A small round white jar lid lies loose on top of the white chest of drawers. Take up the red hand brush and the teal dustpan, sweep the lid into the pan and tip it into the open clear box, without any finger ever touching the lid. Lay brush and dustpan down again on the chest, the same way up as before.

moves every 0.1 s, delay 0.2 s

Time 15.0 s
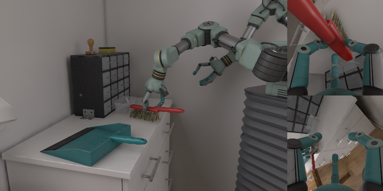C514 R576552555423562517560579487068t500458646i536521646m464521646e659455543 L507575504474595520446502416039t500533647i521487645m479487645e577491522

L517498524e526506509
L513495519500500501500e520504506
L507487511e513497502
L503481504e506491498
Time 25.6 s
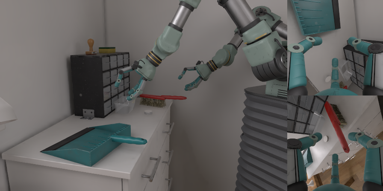C514 R554557546422560518559580487068t500458646i536521646m464521646e649471551 L482549463434575507425434497068t500542647i536479646m464479647e560445454

R485506503e489518503 L503510453499512507500e489512461
R485506503e490518503 L504513454499512506500e488513474
R485506503500501501500e490519503 L506516453499512506500e484516481
R485506503e489519502 L507522451499514506500e479522479
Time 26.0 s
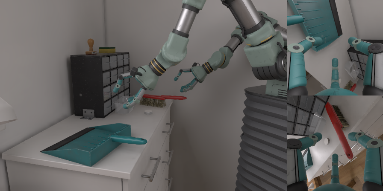C514 R548559547422559519558581487068t500458646i536521646m464521646e646477553 L482552446429569516432428509068t500542647i536479646m464479647e555448431

R485506502e489519502 L508526450500514506500e475528476
R486505501500500501500 L508529452500514505500e472533476
R488505501 L508529458500512504500e472534481
R491503502e494515503 L506524467499510503500e475530490
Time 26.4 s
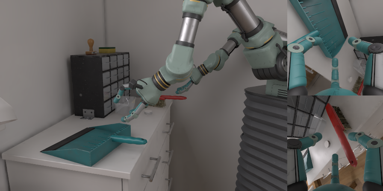C514 R543562548421559519557581486068t500458646i536521646m464521646e643483554 L484560431428564526439423519068t500542647i536479646m464479647e550454424

R495502502e496514504 L505517477499507502500e479525497
R498500501e498510504 L504509488e487516501
Re498505501 Le492509502
hold
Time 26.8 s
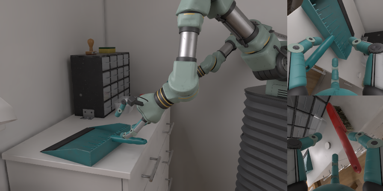C514 R539563548421558519557581486068t500458646i536521646m464521646e641487555 L485568420429562534444422526068t500542647i536479646m464479647e542464419

hold
hold
hold
R500502501500502500500 L499503500
R499507502500503500500e495512501 L497508502t500496500i497502500m504502500e490512505
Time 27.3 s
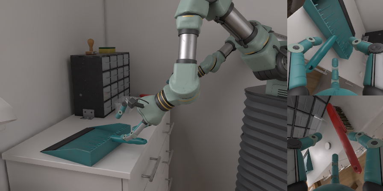C514 R539563548421558519557581486068t500458646i536521646m464521646e641488555 L486568420429562534444421526068t500542647i536479646m464479647e540465419

R497514503500506500500e492522502 L494517504t500495500i496503500m505503500e483520509
R495520504500508499500e490530503 L491523506t500495500e478526513
R493525504499510499500e486535500 L490525506t500497499i497502499m503502499e477529513
R493527504499512498500t500504500i497498500m503498500e485538497 L490524505t500493498i491505498m509505497e479528513
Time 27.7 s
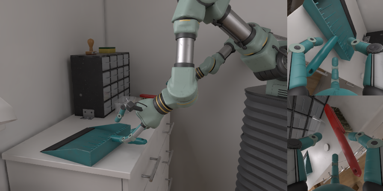C514 R538566549422558522556581484068t500458646i536521646m464521646e640491556 L484572421429562534444421527060t500538647i533481646m467481647e538468420

R493526503499513498500i496498500m504498500e485538496 L492521504500500501500t500499500i499500500m501500500e484525508
R494523502499512498500t500504500e486536494 L494518504i501499501m498499501
R496518502499510498500t500501500m501499500e488531494 L495513503
R498512501500507499500t500505500i493496499m507496499e492524496 L497508501
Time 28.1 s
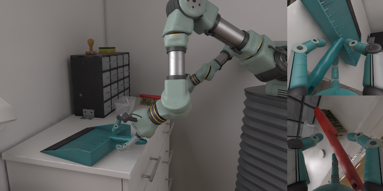C514 R535576551427560532555580476062t500461646i534519646m466519646e636502556 L480581422429562534444421527051t500534646i529483646m472483646e531477424

Rt500501500i498499500m502499500e495517498 L499504501t500501500
Rt500505499i493496499m507496499
Rt500500501i502501501m499501501 Lt500499500
Rt500499501i498499501m502499501 Lt500499500i497502500m504502500
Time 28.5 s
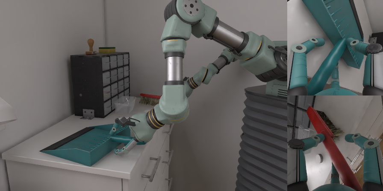C514 R535579552430562537554579471054t500463646i530517646m470517646e633510555 L479583423429561534445421527056t500537647i531482647m469482647e530480423

Rt500499500i497498501m503498501 Lt500499500i496502500m504503500
Lt500499500i496502500m505503500
Ri495497500m505497500 Lt500499500i496502500m505503500
Ri495497500m505497500 Lt500499500i496503500m505503500
